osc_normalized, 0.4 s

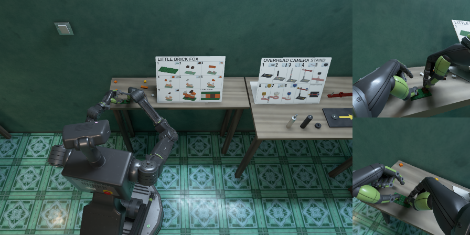R 560 62 806, -5 36 -93, 97 22 4, 0, tips 16 47 123, 16 55 126, 6 43 69, -10 40 61, -20 39 55. L 561 109 816, 54 -56 -63, -84 -28 -47, 15, tips 15 -26 124, 15 -69 126, 6 -43 74, -10 -40 66, -21 -39 59. Base. Camera -354 -431 2108, 54 10 -84, 19 -98 0

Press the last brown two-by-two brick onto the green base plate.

[-0.011, -0.010, -0.061, 0.000, 0.000, 0.000, 1.00, -0.014, -0.072, 0.044, -0.022, 0.081, 0.042, 0.000, 0.001, -0.004, 0.001, 0.005, 0.000, -0.007, 0.004, 0.001, -0.002, 0.006, -0.005, 0.000, 0.000, 0.000, 0.62, 0.011, -0.002, 0.001, 0.000, 0.000, 0.000, 0.000, 0.000, 0.000, 0.000, 0.000, 0.000, 0.000, 0.000, 0.000, 0.000, 0.000, 0.000]
